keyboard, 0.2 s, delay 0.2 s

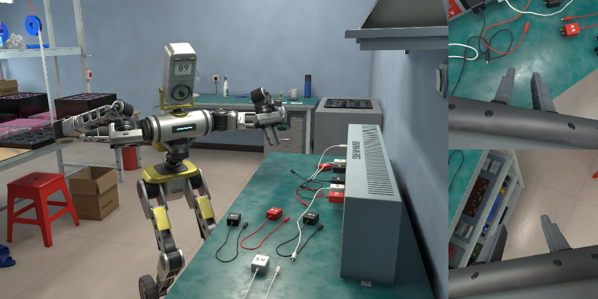R -333 400 1256, 17 84 -52, -95 0 -30, 54. L 195 399 1525, 27 84 -48, -87 0 -49, 26. Base. Camera 605, -1 27 96, 100 3 0

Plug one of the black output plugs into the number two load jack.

R> d1 B 34 1 5.1
